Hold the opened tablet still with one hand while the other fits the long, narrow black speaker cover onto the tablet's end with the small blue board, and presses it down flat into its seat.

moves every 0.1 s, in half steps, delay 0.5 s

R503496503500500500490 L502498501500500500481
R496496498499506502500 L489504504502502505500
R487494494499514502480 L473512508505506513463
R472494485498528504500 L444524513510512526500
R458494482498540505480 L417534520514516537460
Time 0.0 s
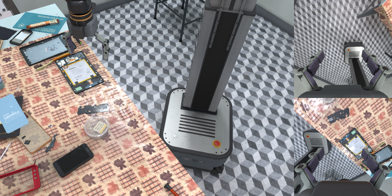C552 R458648411500600500402500521106e461543477 L613643322500600500402500521106e630592402

R451496476498554505500 L394536528518518549464
R451500476497560503486 L378532534519518556460
R459504473498564499500 L369520539520514563500
R471508472499566497486 L366510542519512565471
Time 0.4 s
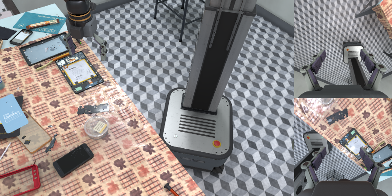C552 R456648410499600500404499527087e461545477 L609645323494600503403494523087e629591401

R484512467501566494500 L368496542520506568500
R498514464502566490489 L373486540520502568473
R514516458504564486500 L380474535520498568500
R528518451507564484500 L383466532520492568500
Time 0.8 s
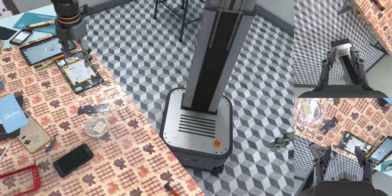C552 R447648405498600499418499557067e465554477 L590651328467593515412463530033e627589398

R542516444508560482500 L393460525520488563500
R553514440509554480500 L405458517518484558500
R555508445508542482500 L426460509516484548500
R548504456509532484500 L447468505513486536500
